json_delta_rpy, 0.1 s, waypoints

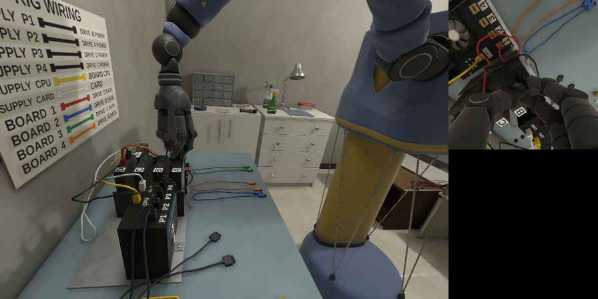R 250 -990 984, 18 8 -98, 54 83 17, 0, tips 0 -6 176, 15 15 178, -15 4 178. Base. Camera 787 -902 1231, -91 9 -41, 7 100 7

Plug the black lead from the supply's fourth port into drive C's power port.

{"arm": {"position": {"x": -1.0, "y": -0.5, "z": -3.9}, "rotation": {"roll": 0.1, "pitch": 0.2, "yaw": 0.0}, "thumb": {"thumb_x": 0.0, "thumb_y": 3.0, "thumb_z": -1.0}, "index": {"index_x": 0.0, "index_y": -4.2, "index_z": -1.2}, "middle": {"middle_x": 0.0, "middle_y": -3.0, "middle_z": -1.0}}}
